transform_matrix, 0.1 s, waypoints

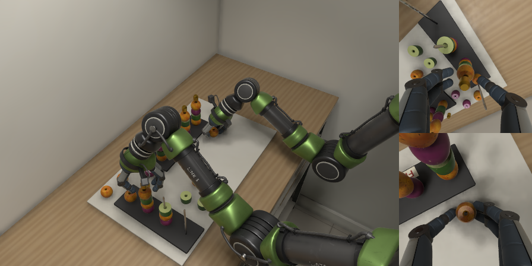R 624 -286 32, 29 -17 -94, -51 -86 0, 30, tips 0 -25 145, 12 22 147, -12 23 147. L 672 98 142, 0 0 -100, 76 64 0, 44, tips 0 31 145, 12 -30 146, -12 -30 147. Base. Camera 300 519 900, 30 -63 -71, -90 -43 0
right matrix: 0.811 -0.507 0.292 0.624 -0.477 -0.862 -0.171 -0.286 0.338 0.000 -0.941 0.032; gripper: 0.030; thumb: 0.000 -0.025 0.145; index: 0.012 0.022 0.147; middle: -0.012 0.023 0.147
left matrix: -0.644 0.765 -0.002 0.672 0.765 0.644 0.000 0.098 0.001 -0.002 -1.000 0.142; gripper: 0.044; thumb: 0.000 0.031 0.145; index: 0.012 -0.030 0.146; middle: -0.012 -0.030 0.147
base: 0.000 0.000 0.000

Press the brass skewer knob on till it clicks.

right matrix: 0.814 -0.502 0.291 0.624 -0.473 -0.865 -0.168 -0.286 0.336 -0.001 -0.942 0.037; gripper: 0.015; thumb: 0.000 -0.016 0.143; index: 0.012 0.015 0.145; middle: -0.012 0.018 0.145
left matrix: -0.635 0.773 -0.002 0.672 0.773 0.635 0.001 0.097 0.003 -0.001 -1.000 0.115; gripper: 0.051; thumb: 0.000 0.035 0.145; index: 0.012 -0.034 0.146; middle: -0.012 -0.034 0.147
